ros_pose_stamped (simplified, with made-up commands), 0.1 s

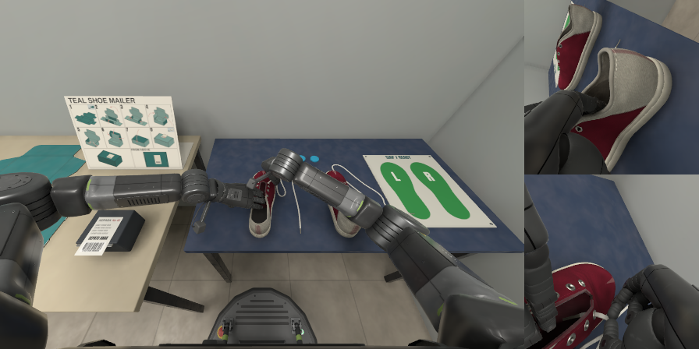R 528 -42 73, 10 -20 -98, 90 44 0, 0, tips 17 38 107, 19 52 109, 7 44 66, -10 42 58, -22 41 53. L 433 63 55, 42 -4 -91, 9 100 0, 96, tips 15 13 123, 21 -106 124, 4 -106 125, -13 -107 122, -28 -105 102. Base. Head 0 46. Camera 100 1 601, 66 0 -76, 0 -100 0
right_pose: {position: {x: 0.5281, y: -0.0417, z: 0.0734}, orientation: {x: 0.526, y: 0.843, z: -0.058, w: 0.093}}
right_gripper: {position: 0.0000}
right_thumb: {thumb_x: 0.0173, thumb_y: 0.0385, thumb_z: 0.1067}
right_index: {index_x: 0.0189, index_y: 0.0524, index_z: 0.1086}
right_middle: {middle_x: 0.0066, middle_y: 0.0441, middle_z: 0.0656}
right_ring: {ring_x: -0.0098, ring_y: 0.0420, ring_z: 0.0583}
right_little: {little_x: -0.0217, little_y: 0.0411, little_z: 0.0526}
left_pose: {position: {x: 0.4326, y: 0.0633, z: 0.0550}, orientation: {x: 0.043, y: 0.976, z: -0.010, w: 0.215}}
left_gripper: {position: 0.0960}
left_thumb: {thumb_x: 0.0152, thumb_y: 0.0126, thumb_z: 0.1228}
left_index: {index_x: 0.0211, index_y: -0.1062, index_z: 0.1240}
left_middle: {middle_x: 0.0038, middle_y: -0.1064, middle_z: 0.1249}
left_ring: {ring_x: -0.0126, ring_y: -0.1066, ring_z: 0.1216}
left_little: {little_x: -0.0278, little_y: -0.1046, little_z: 0.1021}
base: {forward: 0.0000, left: 0.0000, turn_left: 0.000}
head: {pan: -0.001, tilt: 0.800}

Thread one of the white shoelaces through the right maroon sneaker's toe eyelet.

right_pose: {position: {x: 0.5280, y: -0.0416, z: 0.0732}, orientation: {x: 0.526, y: 0.844, z: -0.058, w: 0.093}}
right_gripper: {position: 0.0045}
right_thumb: {thumb_x: 0.0173, thumb_y: 0.0325, thumb_z: 0.1067}
right_index: {index_x: 0.0179, index_y: 0.0614, index_z: 0.1076}
right_middle: {middle_x: 0.0066, middle_y: 0.0448, middle_z: 0.0705}
right_ring: {ring_x: -0.0098, ring_y: 0.0400, ring_z: 0.0653}
right_little: {little_x: -0.0217, little_y: 0.0401, little_z: 0.0566}
left_pose: {position: {x: 0.4326, y: 0.0635, z: 0.0547}, orientation: {x: 0.043, y: 0.976, z: -0.009, w: 0.215}}
left_thumb: {thumb_x: 0.0152, thumb_y: 0.0128, thumb_z: 0.1227}
left_index: {index_x: 0.0211, index_y: -0.1067, index_z: 0.1239}
left_middle: {middle_x: 0.0039, middle_y: -0.1062, middle_z: 0.1249}
left_ring: {ring_x: -0.0126, ring_y: -0.1068, ring_z: 0.1216}
left_little: {little_x: -0.0278, little_y: -0.1047, little_z: 0.1022}
base: {forward: -0.0001, left: 0.0001, turn_left: 0.000}
